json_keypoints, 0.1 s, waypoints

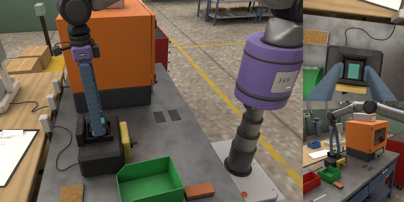R 279 -919 168, 0 4 -100, -100 0 0, 71. Camera 975 -858 700, -82 17 -55, 20 98 0
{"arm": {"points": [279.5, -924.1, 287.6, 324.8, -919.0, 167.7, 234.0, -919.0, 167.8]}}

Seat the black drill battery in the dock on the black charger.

{"arm": {"points": [278.4, -924.4, 285.4, 334.8, -918.8, 165.7, 222.8, -919.1, 165.3]}}
